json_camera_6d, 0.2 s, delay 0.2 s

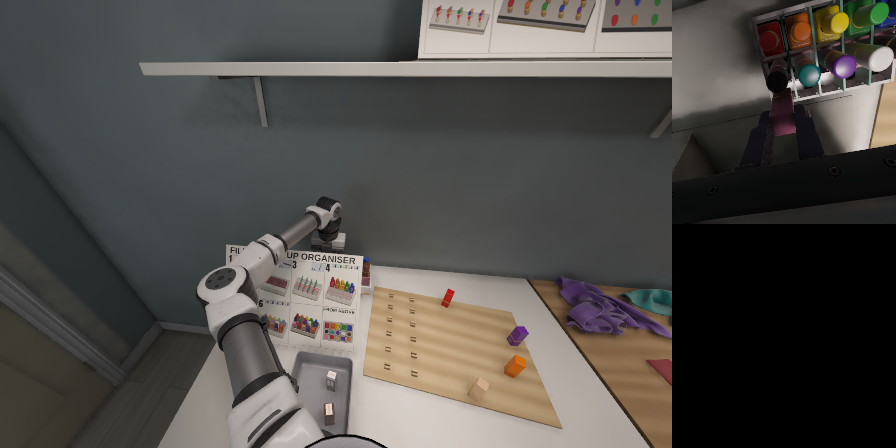R -26 138 811, -1 82 57, 99 8 -10, 22. Base. Camera 712, 0 -82 -57
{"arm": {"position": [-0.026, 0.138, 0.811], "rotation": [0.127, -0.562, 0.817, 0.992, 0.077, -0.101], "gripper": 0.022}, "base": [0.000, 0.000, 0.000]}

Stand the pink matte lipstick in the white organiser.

{"arm": {"position": [-0.028, 0.168, 0.831], "rotation": [0.127, -0.564, 0.816, 0.992, 0.077, -0.101], "gripper": 0.000}, "base": [0.000, 0.000, 0.000]}
